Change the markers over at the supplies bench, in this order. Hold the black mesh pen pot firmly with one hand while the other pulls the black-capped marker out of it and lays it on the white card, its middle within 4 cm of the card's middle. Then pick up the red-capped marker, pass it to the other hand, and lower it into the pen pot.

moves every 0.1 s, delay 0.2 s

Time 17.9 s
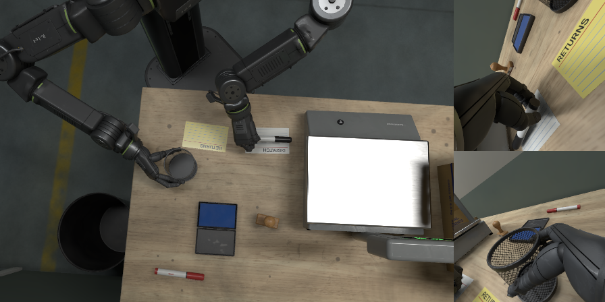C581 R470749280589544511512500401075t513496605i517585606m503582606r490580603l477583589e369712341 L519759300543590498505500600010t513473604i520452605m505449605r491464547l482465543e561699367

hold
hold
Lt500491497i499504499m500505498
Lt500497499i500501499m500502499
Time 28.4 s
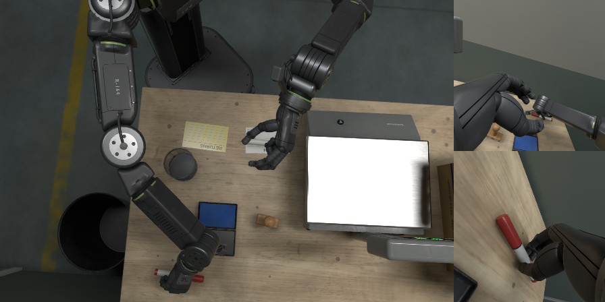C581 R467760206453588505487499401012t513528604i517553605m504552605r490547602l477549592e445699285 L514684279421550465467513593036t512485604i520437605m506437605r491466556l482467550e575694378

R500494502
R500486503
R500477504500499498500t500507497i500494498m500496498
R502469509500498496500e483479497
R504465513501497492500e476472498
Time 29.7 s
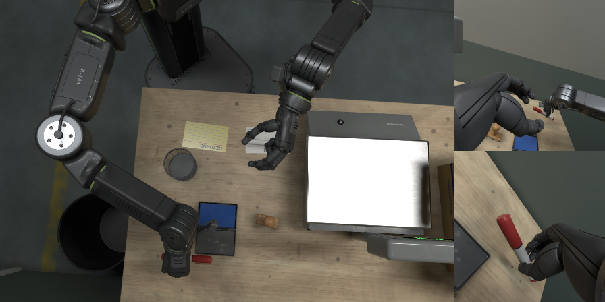C581 R476738224492600505506505400012t513528604i517553605m503552605r490547602l477549592e416685288 L514684279421550465467513593036t512485604i520437605m506437605r491466556l482467550e575694379

R514477534504491477500
R514477535504491477500
R514477534503490477500
R514478534503490477500
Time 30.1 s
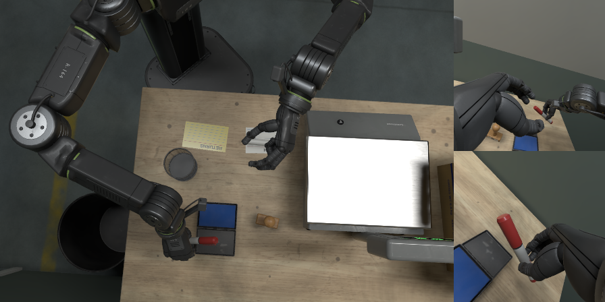C581 R481730236517598509518506402012t513528604i517553605m503552605r490547602l477549592e404685293 L514684279421550465467513593036t512485604i520437605m506437605r491466556l482467550e575694379

R514479534503490477500
R514479534504491476500
R514479534504491476500 L499500501
R514478534504491477500 L497501500
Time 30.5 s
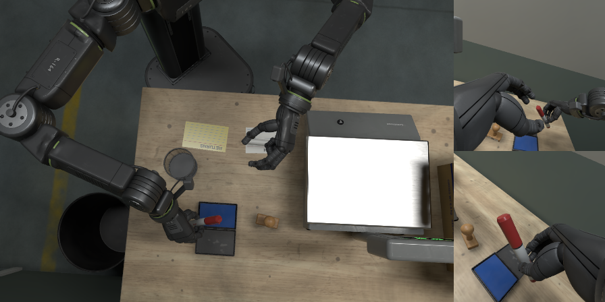C581 R487723247541590516530503405012t513528604i517553605m503552605r490547602l477549592e396687298 L514684279421550465467513593036t512485604i520437605m506437605r491466556l482467550e575694379

R514478533503490477500 L493504499
R515479533503490477500 L491505498
R515479533503490476500 L489506498
R515480533503491477500 L490505498
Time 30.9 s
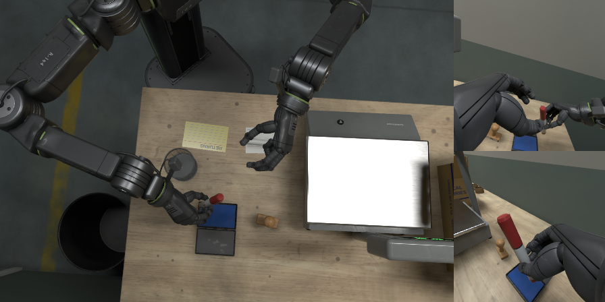C581 R492717257559578523540497408012t513528604i517553605m503552605r490547602l477549592e389688303 L513685278421550465467513593036t512485604i520437605m506437605r491466556l482467550e574694378

R514481530503492479500 L493504499
R513484527503493482500 L497501500500499501500
R510487520502494486500 L499500501
R507491515501496490500
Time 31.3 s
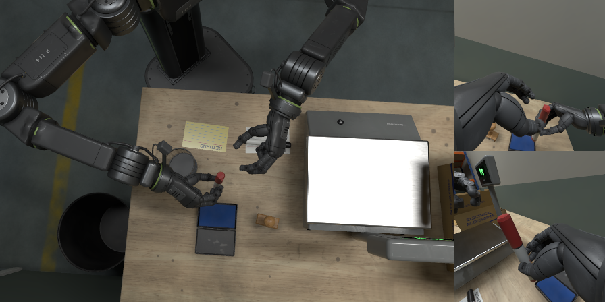C581 R497710267573560532547489412012t513528604i517553605m503552605r490547602l477549592e386688306 L510687277421550465467512593036t512485604i520437605m506437605r491466556l482467550e572695376

R503494509501498494500t500510497i500494499 L500499502500500500500
Rt500508497i500495499
Rt500508498
hold
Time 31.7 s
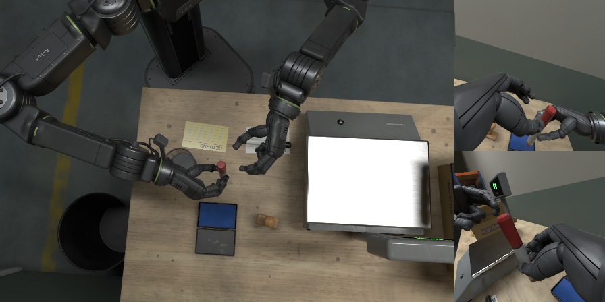C581 R499708271577553536549486414012t513528604i518553605m503552605r490547602l477549592e385688307 L510687277421550465466512593036t512485604i520437605m506437605r491466556l482467550e572695376

hold
hold
R501499502
R501500503
hold
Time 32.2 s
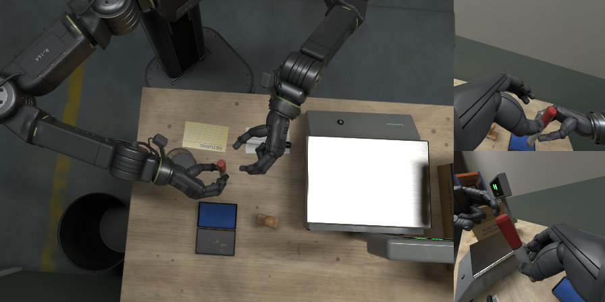C581 R499708271577553536549486414012t513528604i518553605m503552605r490547602l477549592e385688307 L510687277421550465466512593036t512485604i520437605m506437605r491466556l482467550e572695376

hold
hold
L497501501500500499500t500499500i499501500
L493503500500500498500m500501500
L488506499500500497500i500501500
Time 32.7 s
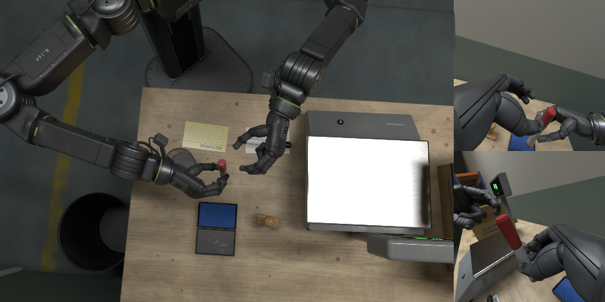C581 R499708271577553536549486414012t513528604i518553605m503552605r490547602l477549592e385688307 L510687277421550465466512593036t512485604i520437605m506437605r491466556l482467550e572695376

L484508497500500497500
L481510496500500497500
L481511495
L484509496500500498500
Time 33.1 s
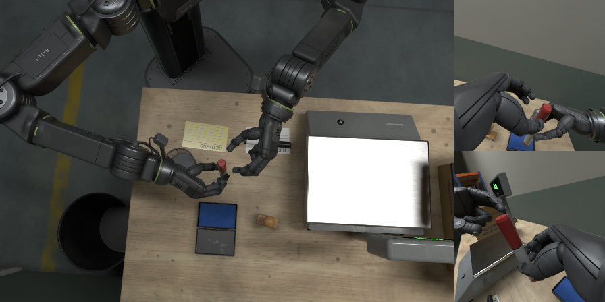C581 R499708271577553536549486414012t513528604i518553605m503552605r490547602l477549592e385688307 L505689276423553465467513593034t513484604i520438605m506437605r491466556l482467550e570695374

L489507497
L493504499
L496502500
hold
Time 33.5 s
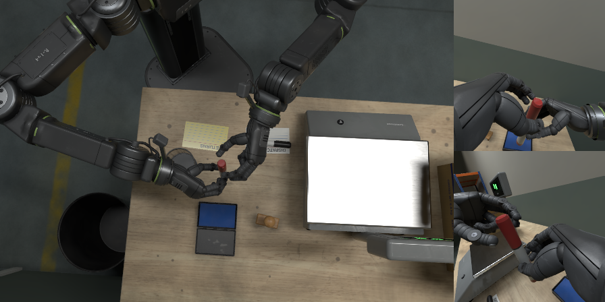C581 R499708271577553536549486414012t513528604i518553605m503552605r490547602l477549592e385688307 L501693274424554465467514593034t513484604i520438605m506437605r491466556l482467550e567696371

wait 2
Lt500498500i500503500m500503500
Lt500496500i500505500m500505500
Lt500496500i500505500m500505500
Lt500496500i500506500m500505500
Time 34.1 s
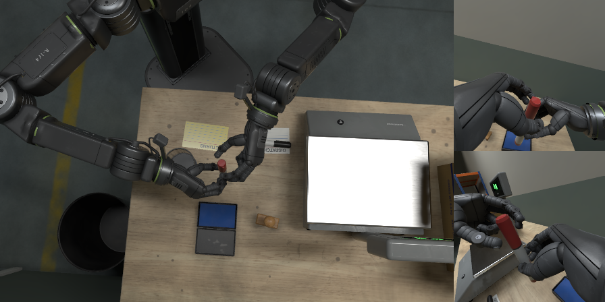C581 R499708271577553536549486414012t513528604i518553605m503552605r490547602l477549592e385688307 L500693274424554465467514593030t513483604i520440605m505440605r491466556l482467550e566696371

Lt500496500i500506500m500505500
Lt500496500i500506500m500505500
Lt500496500i500506500m500505500
Lt500496500i500506500m500501500
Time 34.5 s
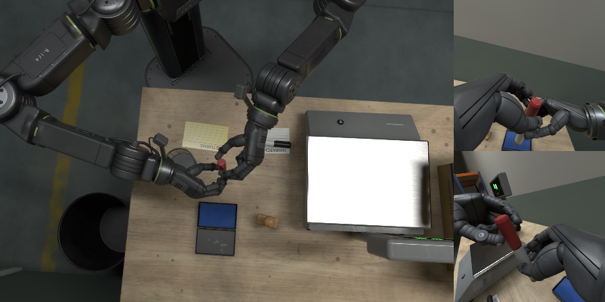C581 R499708271577553536549486414012t513527604i518553605m503552605r490547602l477549592e385688307 L500693274424554465467514593020t513478604i520446606m506445605r491466556l482467550e566696371

Rt502509497i500496499 Lt500497499i499501499m500502499
Lt501492498i499502498m499504498r500500498l500500499
Lt501489497i499504498m499506497l501500498
Lt500492498i499503499m500505498r500500497
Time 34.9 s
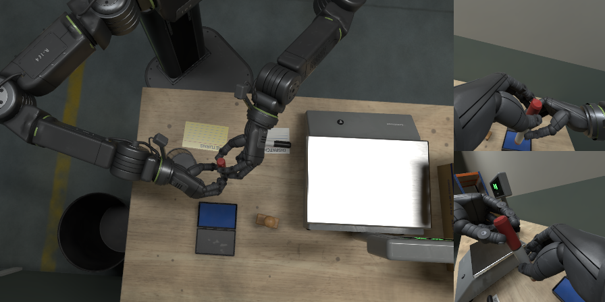C581 R499708271577553536549486414012t513527604i518553605m503552605r490547602l477549592e385688307 L500693274424554465467514593016t513477604i520451605m506446605r491466556l482467550e566696371

Li499503499m500506498l501499498
Lr500500498l501500498
Lr500500498l500500498
Lr500500498l500500498
hold
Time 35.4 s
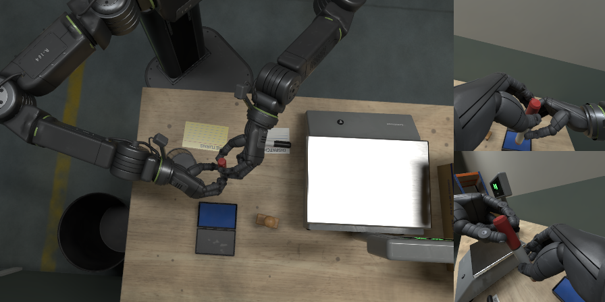C581 R499708271577553536549486414012t513527604i518553605m503552605r490547602l477549592e385688307 L500693274424554465467514593014t513476604i519451605m505447605r492467551l482467546e566696371

Lr500500498l500500498
Rt501507498i500497499m500497499
Rt500502500i500499500m500499500
Rt500499500i500501500m500501500r500501500l500501500 Lt500492498r500499498l500499499
Rt500499500i500501500m500501500r500502500l500502500
Rt500498500i500502500m500502500r500503500l500503500
Rt500498500i500503500m500503500r500503500l500503500
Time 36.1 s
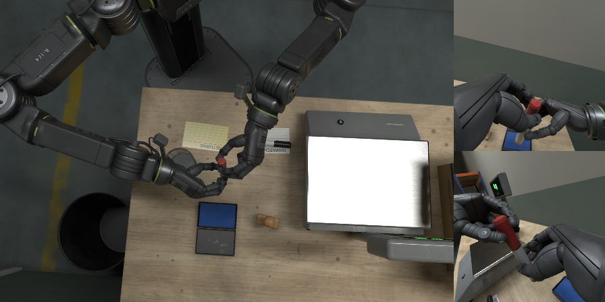C581 R499708271577553536549486414015t513526605i518554605m503553605r490548602l477550592e385688307 L500693274424554465467514593014t512476604i519451605m505447605r492466548l482466544e566696371

Rt500494500i500506500m500506500r500507500l500507500
Rt500494500m500506500r500509500l500509500
Rt500495500i500504500r500509500l500509500
Rl500506500 Li500502500r500499499l500499499
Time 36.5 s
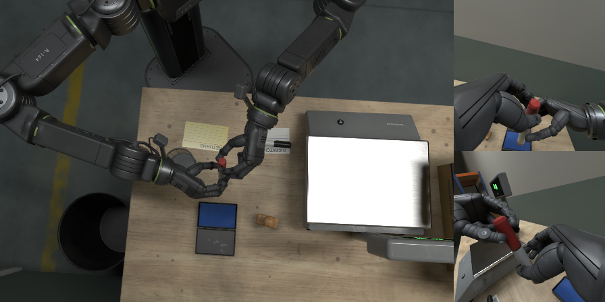C581 R499708271577553536549486414027t512520605i518559605m503559605r490557602l477558592e385688307 L500693274424554465467514593014t512476604i519451604m505447605r492466548l482466543e566696371

Rm500501500
hold
hold
hold
